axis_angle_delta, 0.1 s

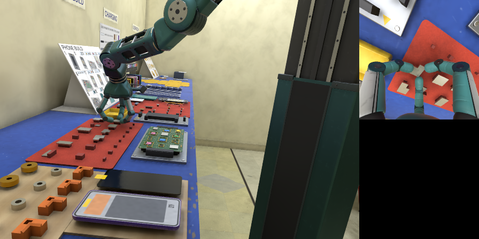R 349 -405 11, 0 0 -100, 40 92 0, 28, tips 0 -22 136, 19 11 136, -20 11 136. Base. Camera 474 457 262, -38 -89 -25, -93 37 9

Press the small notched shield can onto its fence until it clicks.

position: 0.0 0.0 0.0; gripper: 1.2; thumb: 0.0 0.2 -0.1; index: -0.4 -0.2 -0.2; middle: 0.4 -0.2 -0.2
base: 0.0 0.0 0.0
